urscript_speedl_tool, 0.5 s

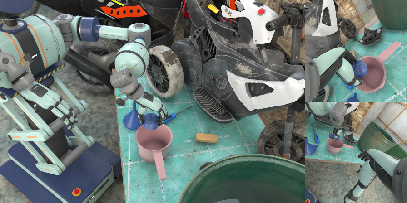R -308 629 603, 0 100 0, 94 0 -35, 96, tips 15 -25 116, 21 118 117, 4 118 118, -12 119 114. L 2 759 706, -2 100 0, -100 -2 3, 50, tips 15 -14 124, 21 -78 126, 4 -79 125, -13 -78 121. Camera 931, 1 68 73, 100 -1 0

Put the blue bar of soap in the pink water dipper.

speedl(in_tool([0.000, 0.000, 0.000, 0.00, 0.00, 0.00]), a=5) # right
rq_move(0) # right
set_thumb([0.000, 0.000, 0.000]) # right
set_index([0.000, 0.000, 0.000]) # right
set_middle([0.000, 0.000, 0.000]) # right
set_ring([0.000, 0.000, 0.000]) # right
speedl(in_tool([0.028, -0.014, 0.052, 0.00, 0.01, -0.25]), a=5) # left
rq_move(163) # left
set_thumb([0.000, 0.000, 0.000]) # left
set_index([0.000, 0.000, 0.000]) # left
set_middle([0.000, 0.000, 0.000]) # left
set_ring([0.000, 0.000, 0.000]) # left
